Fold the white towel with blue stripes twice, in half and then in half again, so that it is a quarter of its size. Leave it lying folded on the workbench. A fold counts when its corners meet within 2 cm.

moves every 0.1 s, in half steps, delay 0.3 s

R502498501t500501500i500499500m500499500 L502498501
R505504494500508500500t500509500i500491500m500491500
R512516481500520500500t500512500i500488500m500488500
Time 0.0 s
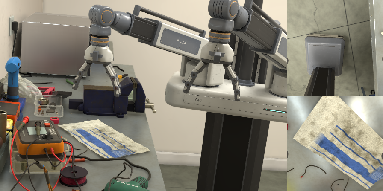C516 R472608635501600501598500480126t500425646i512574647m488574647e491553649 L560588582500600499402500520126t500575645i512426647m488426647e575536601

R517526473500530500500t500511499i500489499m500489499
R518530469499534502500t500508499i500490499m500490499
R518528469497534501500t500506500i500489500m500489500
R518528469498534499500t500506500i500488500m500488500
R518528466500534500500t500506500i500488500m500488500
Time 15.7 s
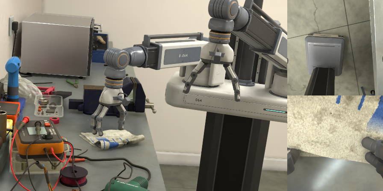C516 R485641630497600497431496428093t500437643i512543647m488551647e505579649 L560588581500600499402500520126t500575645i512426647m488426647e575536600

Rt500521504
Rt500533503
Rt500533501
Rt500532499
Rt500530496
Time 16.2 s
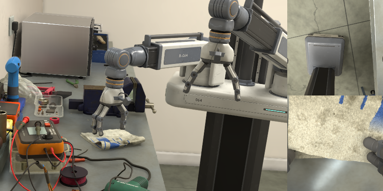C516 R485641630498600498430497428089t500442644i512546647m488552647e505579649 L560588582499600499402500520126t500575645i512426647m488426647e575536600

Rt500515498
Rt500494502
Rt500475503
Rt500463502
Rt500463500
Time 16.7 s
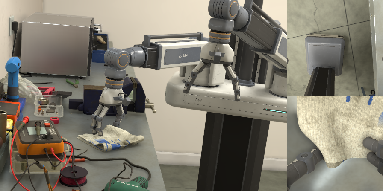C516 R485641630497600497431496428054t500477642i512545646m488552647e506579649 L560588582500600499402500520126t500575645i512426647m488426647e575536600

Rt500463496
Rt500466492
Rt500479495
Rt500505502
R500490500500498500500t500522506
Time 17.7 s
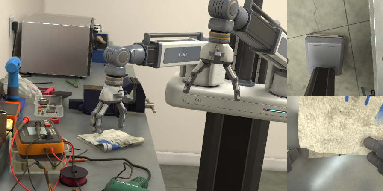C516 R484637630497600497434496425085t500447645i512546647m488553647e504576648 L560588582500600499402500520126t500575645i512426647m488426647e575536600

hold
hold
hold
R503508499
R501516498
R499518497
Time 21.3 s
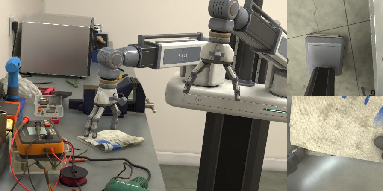C516 R481641628499600499442499419097t500453643i512560647m488574647e500579645 L560588582500600499402500520126t500575645i512426647m488426647e575536600

Rt500494503
Rt500493502
Rt500493502
Rt500494501
Rt500496499
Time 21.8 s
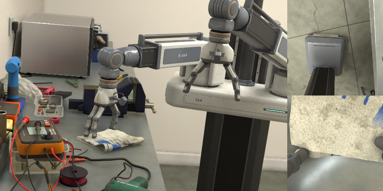C516 R481641628499600498442498419095t500455645i512560647m488574647e500579645 L560588582500600499402500520126t500575645i512426647m488426647e575536600

Rt500499498
R502498501t500502497
R502478501t500506497
R502470501499500502500t500502501
R503480504t500498502
R504492502t500495503
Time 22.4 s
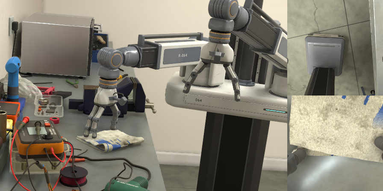C516 R481640628499600498442498419097t500453643i512560647m488574647e500578645 L560588581500600499402500520126t500575645i512426647m488426647e575536600

R502496501t500496502
hold
R503488495500502500500i500493500m500493500
R509470482501508498500t500503500i500488500m500488500
R518454466501514498500t500503500i500488500m500489500
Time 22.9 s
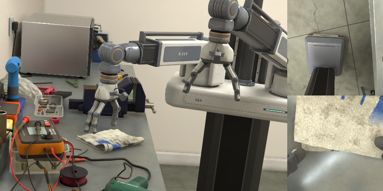C516 R481637628499600498442498419100t500450646i512560647m488574647e501576646 L560588581500600499402500520126t500575645i512426647m488426647e575536600

R526444446501524498500t500502500i500488500m500490499
R530446437501528498500i500488500m500490499
R528462442501526498500t500501500i500488500m500489500
R519478458501520498500t500504500i500490500m500488500
R509490482t500506500i500495500m500488500
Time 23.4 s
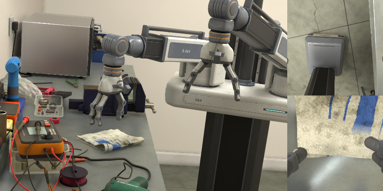C516 R486626617500600500429499429080t500452646i512544647m488556647e503567635 L560588581500600499402500520126t500575645i512426647m488426647e575536600

Rt500507500i500496500m500488500
Rt500507500m500488500
Rt500501500m500498500
Rt500513498i500489498m500491499
Rt500502500i500499500m500499500
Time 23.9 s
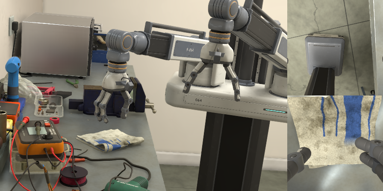C516 R488623611500600500423500436059t500460646i512534647m488539647e504565630 L560588581500600499402500520126t500575645i512426647m488426647e575536600

R502496501t500513497i500492498m500488498
R501498503t500496501i500508501m500502501
R495502518499492502500t500491501i500512501m500508501
R489508539498484504500m500510501
R483522559495476504500i500507500
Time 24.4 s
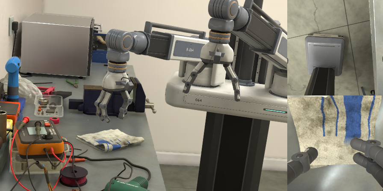C516 R488623611500600500424500436042t500470644i512528646m488530646e504565630 L560588581500600499402500520126t500575645i512426647m488426647e575536600

R478536568495472504500
R480548564496472503500
R484552553498476504500
R491544531
R496532512500496500500
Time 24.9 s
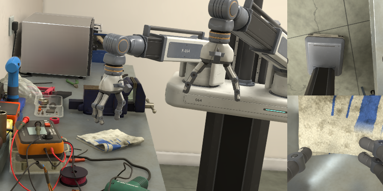C516 R483631625498600497439496421064t500459646i512540647m488540647e503572645 L560588582500600499402500520126t500575645i512426647m488426647e575536600

R499524502
R502520501
R502510501
R502506501t500499500
R502506501499500502500
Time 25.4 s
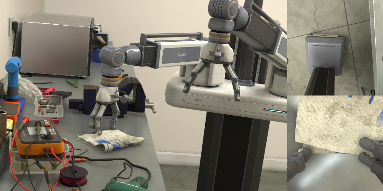C516 R481640629498600496444496417064t500459645i512540647m488540647e502579648 L560588582500600499402500520126t500575645i512426647m488426647e575536600

Rt500498500
Ri500509500m500509500
Ri500512500m500514500
Rt500498501
hold
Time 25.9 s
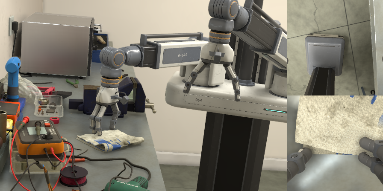C516 R481641630498600497444496417065t500460645i512542647m488542647e502579648 L560588582500600499402500520126t500575645i512426647m488426647e575536600

hold
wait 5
R500506500500500500500
hold
hold
hold
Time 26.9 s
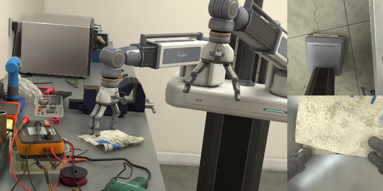C516 R481641630498600497444497417076t500460645i512552647m488554647e502579647 L560588582500600499402500520126t500575645i512426647m488426647e575536600

Ri500510500m500510500
hold
Rm500509500
Rm500508500
hold
hold
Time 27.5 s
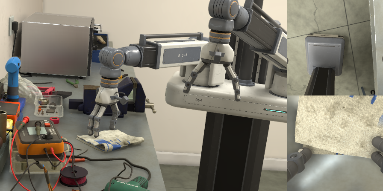C516 R481641629499600498444498417085t500459645i512560647m488562647e501579647 L560588582500600499402500520126t500575645i512426647m488426647e575536600

Ri500501500
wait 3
R502488501
R502474501
R502478501
R502488501
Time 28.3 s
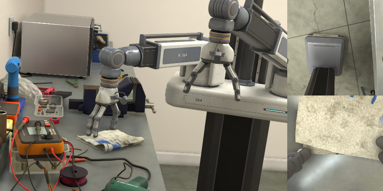C516 R481640629499600498444498417090t500458645i512562647m488569647e501578647 L560588582500600499402500520126t500575645i512426647m488426647e575536600

hold
hold
R504494505500516500500t500491500i500497500m500497500
R508492506500530500500t500498500i500489500m500489500
R510490507500534500500i500489500
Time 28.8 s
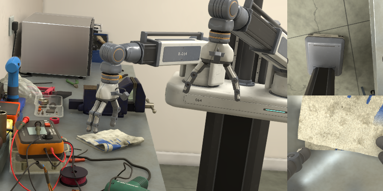C516 R481637629498600497444497417091t500457646i512562647m488569647e502576648 L560588581500600499402500520126t500575645i512426647m488426647e575536600

R511490506501536498500i500489500m500490499
R511492506501536498500i500489500m500490499
R510492507500536500500i500489500m500490500
R510492507500534500500t500502500i500489500m500488500
R508492506500534500500t500504500i500488500m500488500
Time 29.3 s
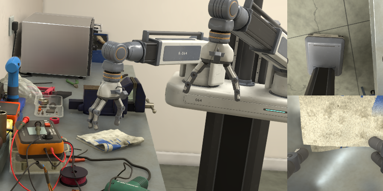C516 R483636631498600498423497436081t500455646i512550647m488556647e504575649 L560588581500600499402500520126t500575645i512426647m488426647e575536600

R508494506500536500500t500505500i500488500m500488500
R510494507500536500500t500507500i500488500m500488500
R510494507498534499500t500511500i500488500m500488500
R510496507498534499500t500512500i500494500m500488500
R510498507500536500500t500512500i500494500m500488500
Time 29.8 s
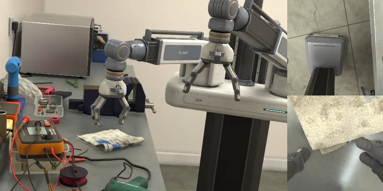C516 R485634632497600499406497465059t500459646i512532647m488539647e506574650 L560588581500600499402500520126t500575645i512426647m488426647e575536600

R510498507500536500500t500503499i500496499m500497499
R510498507500534500500t500514496i500486496m500490497
R510498507501534498500t500504500i500499500m500499500
R508498506501536498500t500512497i500493498m500491498
R508500506500536500500t500499502i500505502m500500502
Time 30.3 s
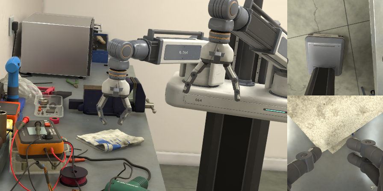C516 R487634634497600500400497497032t500473645i512521646m488524646e508574651 L560588581500600499402500520126t500575645i512426647m488426647e575536600

R510500507502534501500t500505499i500497500m500496500
R510500507503534499500t500496502i500505501m500502501
R508500506501536498500
R508500506501536498500
R510502507501534498500
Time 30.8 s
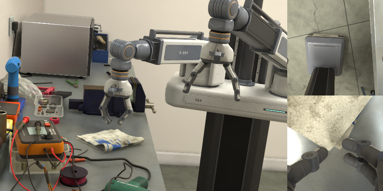C516 R490634636498600502405497530018t500483644i512517646m488518646e510574652 L560588582500600499402500520126t500575645i512426647m488426647e575536600

R510502507501534498500
R508502506501536498500
R506502505501532498500
R505500503501520498500
hold
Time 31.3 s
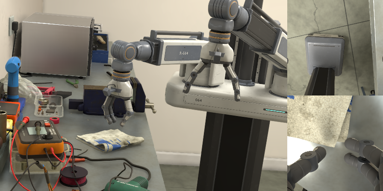C516 R492635637500600503420498560024t500479646i512521646m488520646e510575653 L560588581500600499402500520126t500575645i512426647m488426647e575536600

R502498501
hold
hold
hold
R500510500501500503500
R500522500
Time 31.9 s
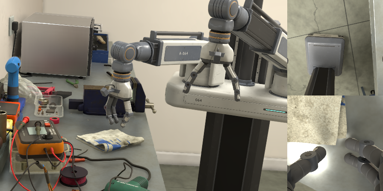C516 R492636638502600504428499569024t500479646i512521646m488520646e510575653 L560588581500600499402500520126t500575645i512426647m488426647e575536600

R502526501501500503500
R502520501
R502510501502500501500
hold
hold
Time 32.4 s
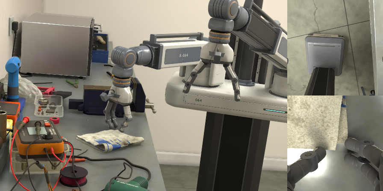C516 R492641638500600504428497569023t500480645i512521646m488520646e511579652 L560588582500600499402500520126t500575645i512426647m488426647e575536600

Rt500515500
hold
Rt500513500
Rt500506500
Rt500501502
Rt500498502i500502501
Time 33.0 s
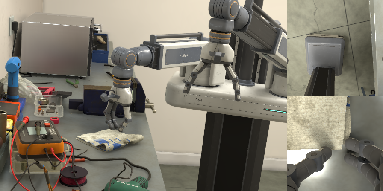C516 R492641637500600505428497569010t500493644i512521646m488520646e511579652 L560588582500600499402500520126t500575645i512426647m488426647e575536600

Ri500503501
Rt500500501i500500501
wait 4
R502492501t500498501i500501501
R502478501
R502468501
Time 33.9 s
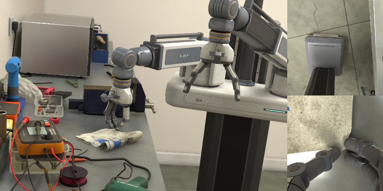C516 R492641638499600505428496569004t500499644i512520646m488520646e511579652 L560588582500600499402500520126t500575645i512426647m488426647e575536600

R502468501
R502480501
hold
R502496501
hold
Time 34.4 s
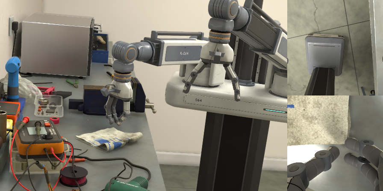C516 R492635638500600505428496569006t500497645i512521647m488520646e511575652 L560588582500600499402500520126t500575645i512426647m488426647e575536600

R502496501500498500500t500489500i500494499m500496500
R499492493497484501500t500478500i500503499m500504500
R499486484497470501500t500472500i500512499m500513500
R498482481497464501500t500479500i500514500m500514500
R497482480497462501500t500488500
R497484480497464501500
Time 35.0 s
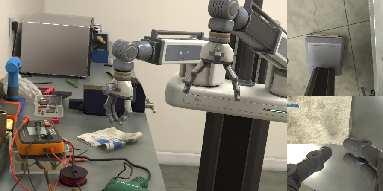C516 R492634636499600504420497560028t500478646i512523646m488523646e511574651 L560588582500600499402500520126t500575645i512426647m488426647e575536600

R498486481497464501500
R498486481497464501500
R498486481500464500500
R497488480500462500500
R497490480498462499500
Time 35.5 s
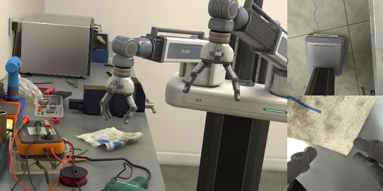C516 R491630630498600501405498530049t500466646i512533647m488533646e510571647 L560588581500600499402500520126t500575645i512426647m488426647e575536600

R497490480498464499500
R498490481500464500500
R498492481500464500500
R497492480500464500500
R497492480500464500500
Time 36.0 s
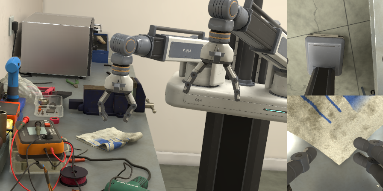C516 R490628624498600500400498495049t500466646i512533647m488533646e508569643 L560588581500600499402500520126t500575645i512426647m488426647e575536600

R497492480500464500500
R498492481500464500500
R498494481500464500500
R497494480500464500500
R497494480501464498500
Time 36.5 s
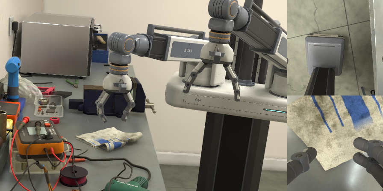C516 R489626619499600500408499462049t500466646i512533647m488533646e506567637 L560588581500600499402500520126t500575645i512426647m488426647e575536600

R497496480501464498500
R498496481500466500500
R501496489500478500500
hold
hold
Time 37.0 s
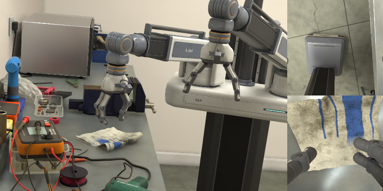C516 R487626613500600500426500433049t500466646i512533647m488533646e504567632 L560588581500600499402500520126t500575645i512426647m488426647e575536600

R500516504
R500536504500498500500
R502550505
R503554504499498502500
R501542503
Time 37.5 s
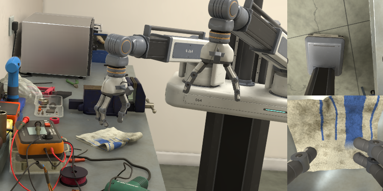C516 R487630613500600500429500430049t500466646i512533647m488533646e504570632 L560588581500600499402500520126t500575645i512426647m488426647e575536600

R502528501
R502520501
R502516501
hold
hold
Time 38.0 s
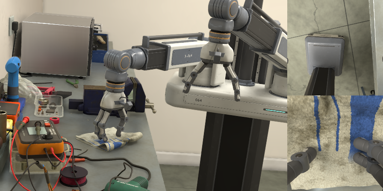C516 R487641613499600500429500429049t500466646i512533647m488533646e505579632 L560588581500600499402500520126t500575645i512426647m488426647e575536600

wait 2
Rt500504500i500495500m500496500
hold
Rt500505500m500496500
Rt500504500i500496500m500496500
Rt500504500i500496500m500496500
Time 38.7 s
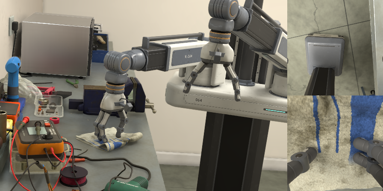C516 R487641613499600500429500429046t500468645i512530646m488531646e504579632 L560588582500600499402500520126t500575645i512426647m488426647e575536600

Rt500504500i500496500m500496500
Rt500504501i500496501m500496501
Rt500504501i500496501m500496501
Rt500504500i500496500m500496500
Rt500505500i500495500m500495500
Rt500505500i500495500m500495500
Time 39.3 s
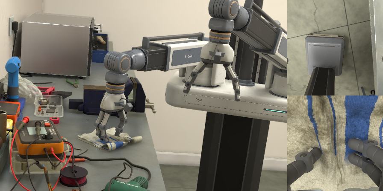C516 R487641613499600500429500429034t500474645i512524647m488525647e505579632 L560588582500600499402500520126t500575645i512426647m488426647e575536600

Ri500496500m500496500
Rt500504500i500496500m500496500
Rt500504501i500496501m500496501
Ri500496501m500496501
Rt500503501i500496501m500496501
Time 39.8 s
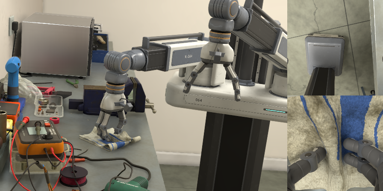C516 R487641613499600500429500429021t500480645i512518646m488518646e505579632 L560588582500600499402500520126t500575645i512426647m488426647e575536600

Rt500504500i500495500m500495500
Rt500504500i500496500m500495500
Rt500501500i500499500m500499500
Rt500503499i500498499m500498499
Rt500506497i500495498m500495498
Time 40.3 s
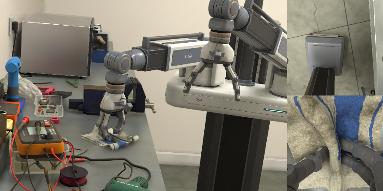C516 R487641613499600500429499429007t500487645i512511646m488511646e505579632 L560588582500600499402500520126t500575645i512426647m488426647e575536600

Rt500507497i500495498
Rt500505498
hold
Rt500504499
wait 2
R503486504502500496500
R504464505503500495500
R509438509506500492500
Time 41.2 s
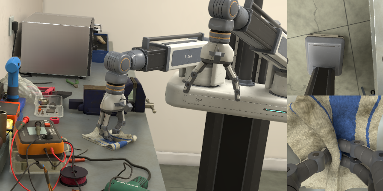C516 R487641613499600500429499429001t500491643i512509645m488508645e505579632 L560588582500600499402500520126t500575645i512426647m488426647e575536600

R515422515512500490500i500496499
R527424525515500485500
R536436535515500483500
R535454536517500484500t500504499m500496499
R530472529514500487500
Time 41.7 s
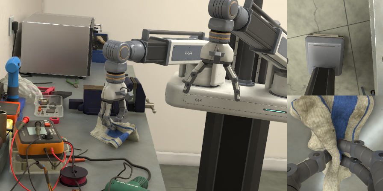C516 R490628616506600506429509430000t500491643i512508645m488508645e503567631 L560588581500600499402500520126t500575645i512426647m488426647e575536600

R519486516508500493500i500496499
R507494508
Rt500505498i500495498
hold
Rt500504499i500496499
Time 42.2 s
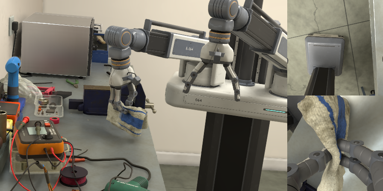C516 R497619623517597517431524432000t500491644i512508646m488508645e504563632 L560588581500600499402500520126t500575645i512426647m488426647e575536600

hold
hold
R502500501t500503499m500497499
Rt500502499i500497499m500498500
Rt500501500i500498499
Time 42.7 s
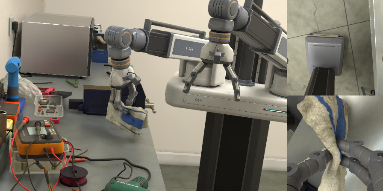C516 R497619623517597517431524432000t500491644i512508646m488508645e504563631 L560588581500600499402500520126t500575645i512426647m488426647e575536600

Rt500501500m500499500
Rt500500501i500499500
hold
hold
hold
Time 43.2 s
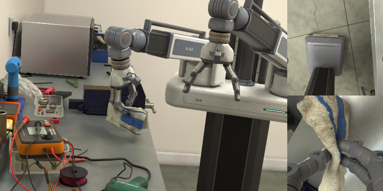C516 R497619623517597517431524432001t500490645i512508646m488508646e504563631 L560588581500600499402500520126t500575645i512426647m488426647e575536600

hold
Rm500499500
hold
hold
hold
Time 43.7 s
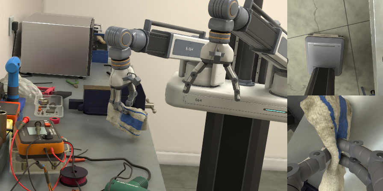C516 R497619623517597517431524432001t500490646i512508647m488508646e504563631 L560588581500600499402500520126t500575645i512426647m488426647e575536600

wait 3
R500500500
R493514492
R484528483
R475536474
R468540470
R464538465497500501500
R463534463495500504500
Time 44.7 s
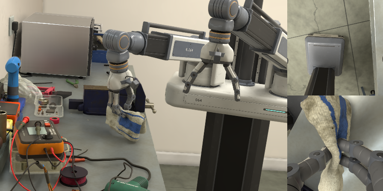C516 R494624620517597517431524432001t500490646i512508647m488508646e500568628 L560588581500600499402500520126t500575645i512426647m488426647e575536600

R461528462490500511500
R463526463485500515500
R468518470485500515500
R476512476486500513500
R488504489
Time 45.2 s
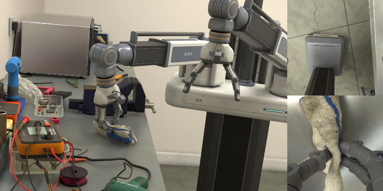C516 R484634610512598513430518431001t500490646i512508646m488508646e493575621 L560588581500600499402500520126t500575645i512426647m488426647e575536600

hold
R502498501
hold
Rt500500499i500499500m500499500
R502494501t500491501i500509501m500509501
